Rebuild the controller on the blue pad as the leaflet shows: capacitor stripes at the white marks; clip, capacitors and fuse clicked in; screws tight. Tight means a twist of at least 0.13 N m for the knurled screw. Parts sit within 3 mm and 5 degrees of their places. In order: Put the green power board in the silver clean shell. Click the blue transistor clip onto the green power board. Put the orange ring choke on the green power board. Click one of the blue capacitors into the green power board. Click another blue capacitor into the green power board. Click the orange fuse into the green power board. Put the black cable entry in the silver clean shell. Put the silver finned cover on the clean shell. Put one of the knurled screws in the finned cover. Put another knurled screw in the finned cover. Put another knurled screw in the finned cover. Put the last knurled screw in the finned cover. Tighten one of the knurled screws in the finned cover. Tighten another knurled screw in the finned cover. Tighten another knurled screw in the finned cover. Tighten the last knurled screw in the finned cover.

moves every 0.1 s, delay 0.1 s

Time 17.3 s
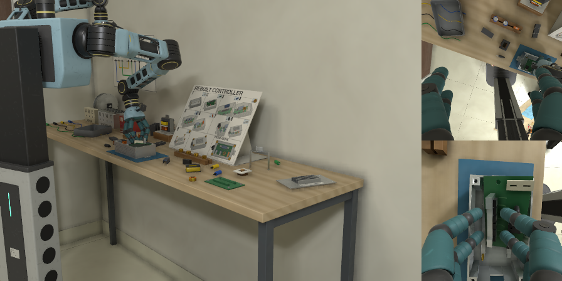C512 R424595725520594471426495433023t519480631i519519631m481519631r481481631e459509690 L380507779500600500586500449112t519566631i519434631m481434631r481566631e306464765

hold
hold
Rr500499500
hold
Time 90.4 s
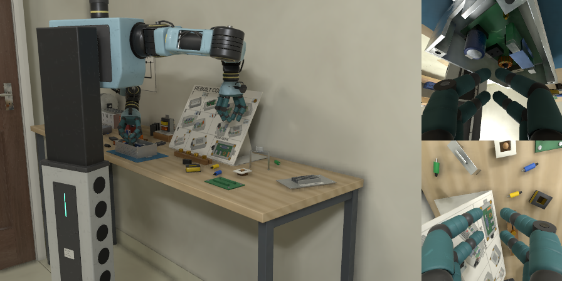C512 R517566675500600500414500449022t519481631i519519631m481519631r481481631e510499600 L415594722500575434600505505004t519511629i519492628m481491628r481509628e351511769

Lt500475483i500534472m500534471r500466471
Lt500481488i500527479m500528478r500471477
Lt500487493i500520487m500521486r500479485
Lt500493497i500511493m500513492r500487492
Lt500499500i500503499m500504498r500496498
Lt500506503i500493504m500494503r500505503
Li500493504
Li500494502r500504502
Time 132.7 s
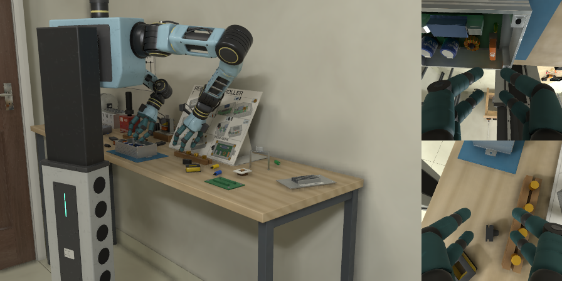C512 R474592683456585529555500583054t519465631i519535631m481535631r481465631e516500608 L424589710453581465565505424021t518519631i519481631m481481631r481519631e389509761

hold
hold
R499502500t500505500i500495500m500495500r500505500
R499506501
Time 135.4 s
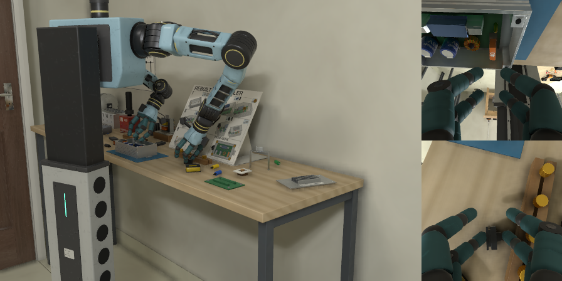C512 R474604683457585530557500582038t519473631i519527631m481523631r481486629e520504617 L424589710453581465565505424021t518519631i519481631m481481631r481519631e389509761

Rm500502499r500493498
Rm500506500r500492498
Rr500491501
Rm500503501r500494503
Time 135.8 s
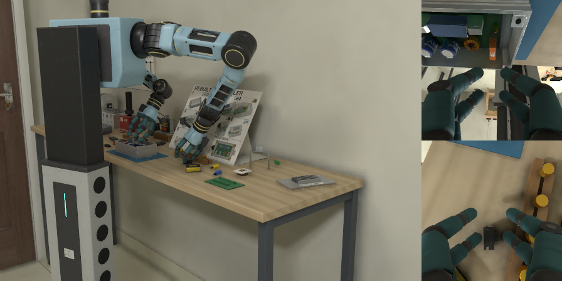C512 R474604683456585530557500582038t519473631i519527631m481524630r481477626e520504617 L424589710453581465565505424021t518519631i519481631m481481631r481519631e389509761

Rm500504502r500498503
Rm500505502
Rm500506502r500501501
R499500500m500507502
Rm500508502
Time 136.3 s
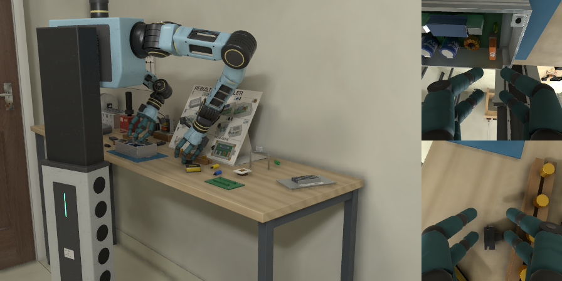C512 R474604683457585530557500582038t519473631i519527631m481526631r481473629e520503617 L424589710453581465565505424021t518519631i519481631m481481631r481519631e389509760

hold
Rm500508500
Rm500507499
Rm500507498
hold
Rm500507499
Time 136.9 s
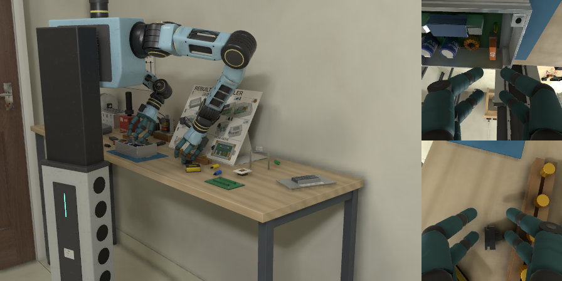C512 R474604683457585530557500582038t519473631i519527631m481526631r481473630e520504617 L424589710453581465565505424021t518519631i519481631m481481631r481519631e389509760

R500499500m500507501
Rm500507502
Rm500503502
Rm500500502
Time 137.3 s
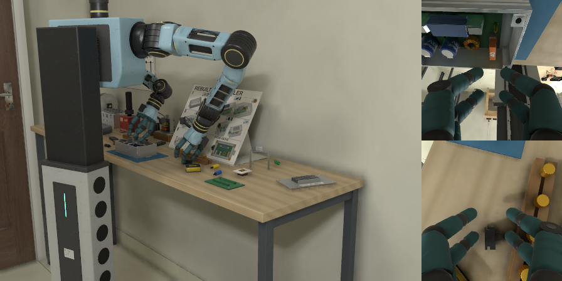C512 R474604683457585530557500582038t519473631i519527631m481527630r481473630e520503617 L424589710453581465565505424021t518519631i519481631m481481631r481519631e389509760

Rm500499502
Rm500501502r500509501
Rm500501500r500512499
R498500500m500493500r500517495
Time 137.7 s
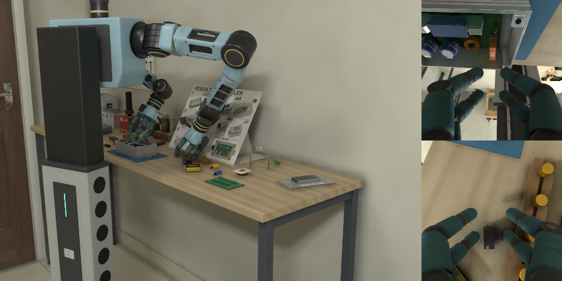C512 R474604683457585530557500582038t519473631i519527631m481525632r481477630e520503617 L424589710453581465565505424021t518519631i519481631m481481631r481519631e389509760

Rm500484496r500517494
Rm500483495r500517493
Rr500516492
hold
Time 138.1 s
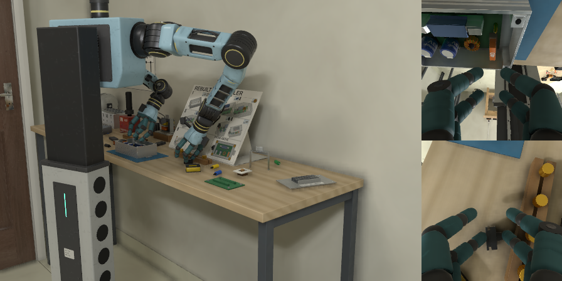C512 R474604683457585530557500582038t519473631i519527631m481523632r481486628e520503617 L424589710453581465565505424021t518519631i519481631m481481631r481519631e389509760

hold
Rr500515493
Rm500483494r500514494
hold
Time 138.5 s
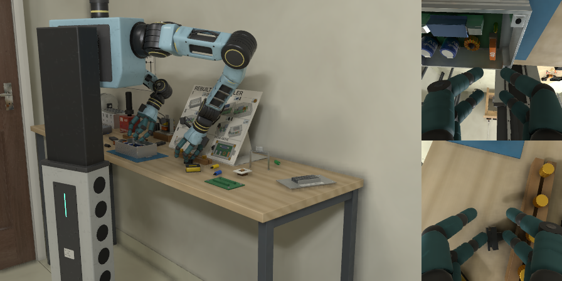C512 R474604683457585530557500582038t519473631i519527631m481524632r481487627e520503617 L424589710453581465565505424021t518519631i519481631m481481631r481519631e389509761

hold
R499498500 L492497505502499500500
R499495500 L485494511504496499500
R498490500 L472489522508492498500
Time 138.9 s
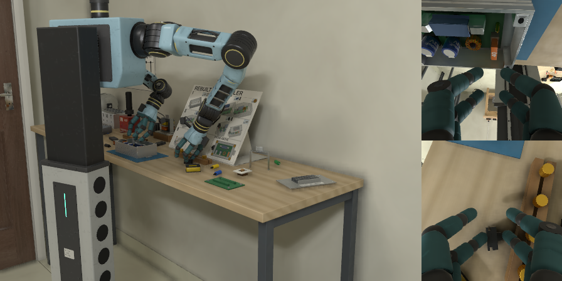C512 R474604683456585530557500582038t519473631i519527631m481523632r481487627e520503617 L423589711453581465566506425021t518519631i519481631m481481631r481519631e389509761

R497484500 L460485532512488497500
R494476502500498499500 L450481539515485496500
R490469507500496499500 L444480543516482495500
R479464516499490498500 L441479545516481495500
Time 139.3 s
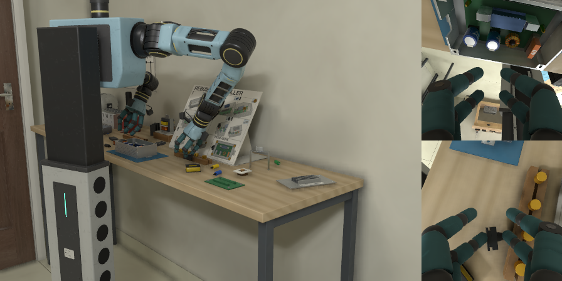C512 R474599684457585530556500583038t519473631i519527631m481523632r481487627e519502614 L413585720460586470574511434022t518519631i519481631m481481631r481519631e375500768

R468463525499485496500 L440480546516480495500
R456466534499479495500e518511554 L441481546515480494500e401486491
R448471540499475494500 L441482546515480494500e392503476
R442479545499472495500 L440482547514479493500e390514459
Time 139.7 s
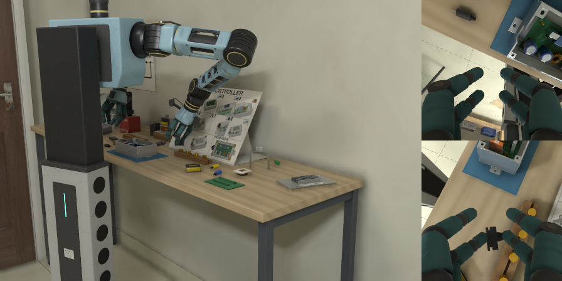C512 R463586692456587520540499592038t519473631i519527631m481523632r481487627e521502620 L392578738474594479589515458022t518519631i519481631m481481631r481519631e346490770

R439486547499471496500 L439482547514479493500
R437492548499470498500 L439482547513478493500
R437496547499469499500 L440482546513478493500
R437498547499469501500e459511597 L442483544512479493500
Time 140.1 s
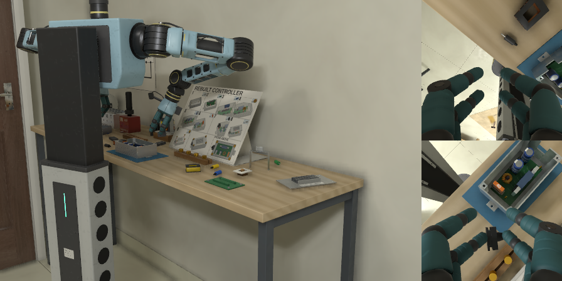C512 R443582708456590503507500600038t519473631i519527631m481523632r481487627e524508654 L373572755488599489598510483022t518519631i519481631m481481631r481519631e310495754

R437500547499470502500e449511587 L446484540510481493500
R438503548499470503500 L456487532508485494500
R439508547500471505500 L468490523506489496500
R442511545500472506500 L482494513504493498500
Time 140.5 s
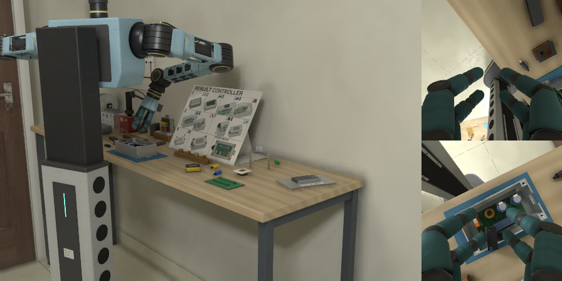C512 R423583724457589485472502596038t519473631i519527631m481523632r481487627e508512685 L356567768499600498600501504022t518519631i519481631m481481631r481519631e293502731

R446514541500474507500 L492497506
R457513532500480506500
R469510522500486505500
R483506512501492503500 L500499498
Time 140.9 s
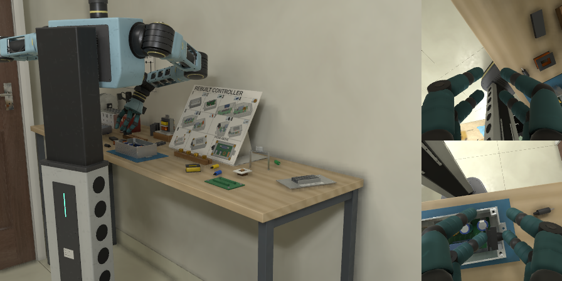C512 R405587737457585471446501584038t519473631i519527631m481523632r481487627e485520701 L353566771500600500600500509022t518519631i519481631m481481631r481519631e291503726

hold
hold
hold
hold
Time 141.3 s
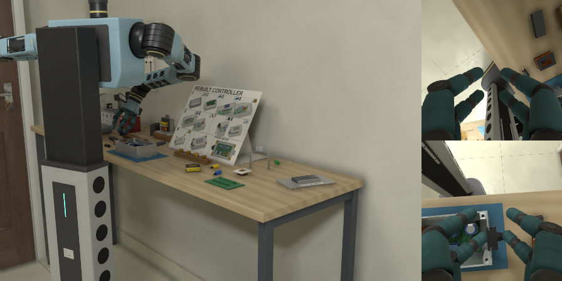C512 R402588739457585469441499581038t519473631i519527631m481523632r481487627e478522703 L353566770500600500600500509022t518519631i519481631m481481631r481519631e291503726

hold
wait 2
R502500498 L502499498
R503500498
L502499498
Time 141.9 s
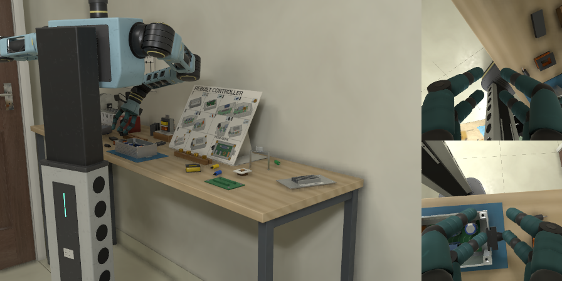C512 R403588740457585470441499581038t519473631i519527631m481523632r481487627e478522703 L353566770500600500600500509022t518519631i519481631m481481631r481519631e291503726

L501499498
hold
hold
R500501498501500498500
R500502498502500497500
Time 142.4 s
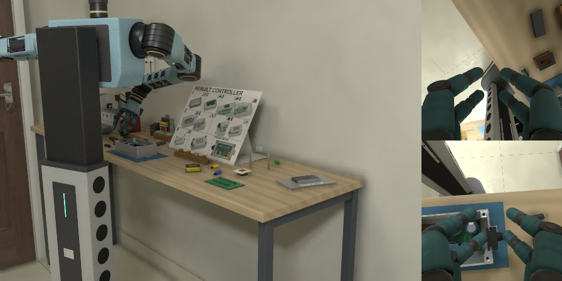C512 R403588739457585470442499581038t519473631i519527631m481523632r481487627e479522703 L353566770500600500600500509022t518519631i519481631m481481631r481519631e291503727

R499503497504500495500e497492504
R499504497505500493500
R499505497506500493500
R499506497505500493500
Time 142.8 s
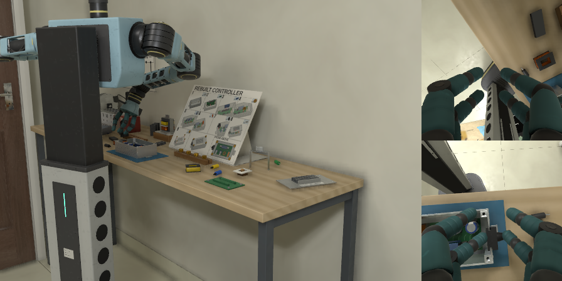C512 R403589739461588473441499581038t519473631i519527631m481523632r481487627e478520704 L354566770500600500600500509022t518519631i519481631m481481631r481519631e291503727

R499505498504500495500
R500503498
hold
hold
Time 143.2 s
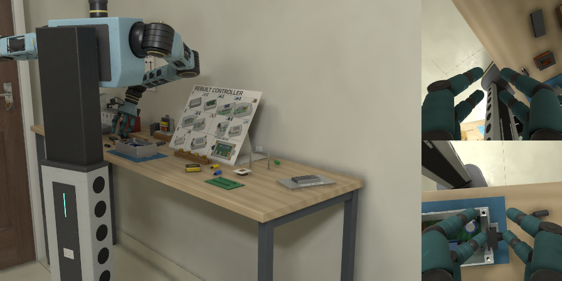C512 R403591739467591477441500581038t519473631i519527631m481523632r481487627e477518704 L353566770500600500600500509022t518519631i519481631m481481631r481519631e291503727

hold
R501500498502499501500
R501499498505499503500
R501499497507499504500
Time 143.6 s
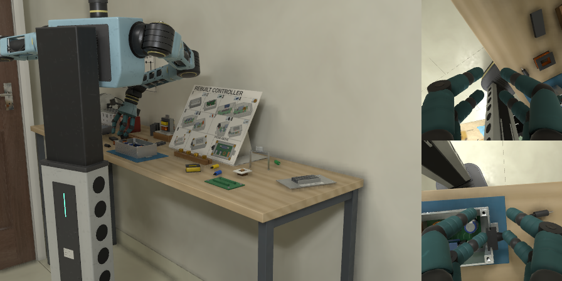C512 R403591739467592478441498581038t519473631i519527631m481523632r481487627e477518704 L353566770500600500600500509022t518519631i519481631m481481631r481519631e291503727

R502499497507498505500
R501500497505499504500
R501501498503499503500
hold
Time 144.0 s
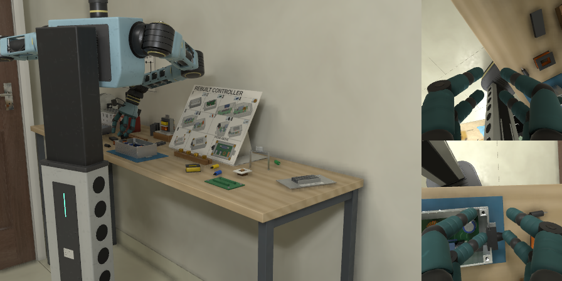C512 R403591738463591483440490579038t519473631i519527631m481523632r481487627e482519703 L354566770500600500600500509022t518519631i519481631m481481631r481519631e291503727

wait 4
R501500499
R501501499501500499500
hold
R500501499
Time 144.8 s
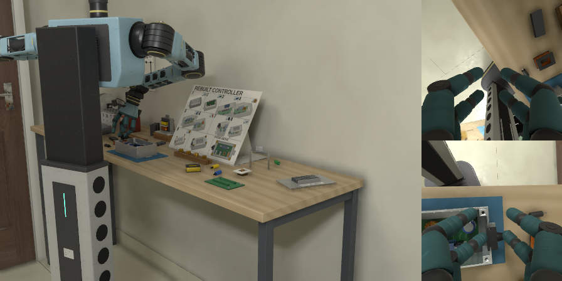C512 R403592738462591484440489579038t519473631i519527631m481523632r481487627e482519702 L354566770500600500600500509022t518519631i519481631m481481631r481519631e291503727

R500501499
R500501498
hold
R499500498
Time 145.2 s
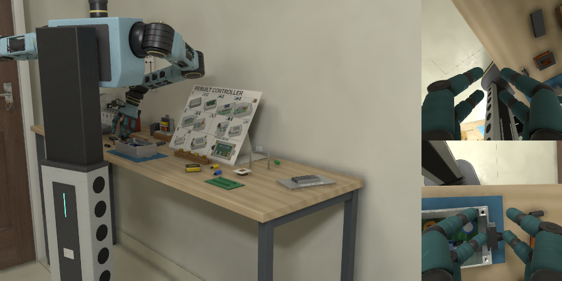C512 R403592738463592485440489579038t519473631i519527631m481523632r481487627e482519702 L353566770500600500600500509022t518519631i519481631m481481631r481519631e291503727

R499501498
R499501498
R500502498
R501502499498500502500
